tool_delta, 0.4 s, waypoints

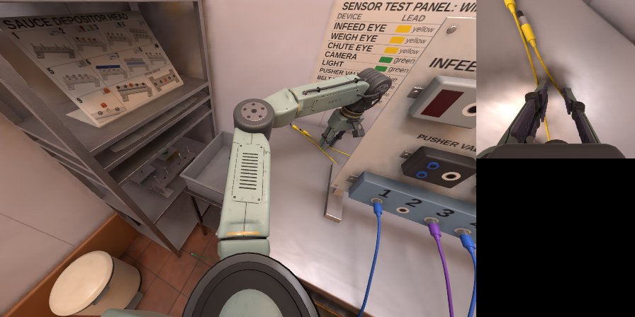R 366 412 500, -2 99 15, 99 0 17, 29. Base. Head 10 45. Camera 1315, 0 71 71, 100 0 0

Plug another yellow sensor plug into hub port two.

R512500505499501500501 B500500500 E500500
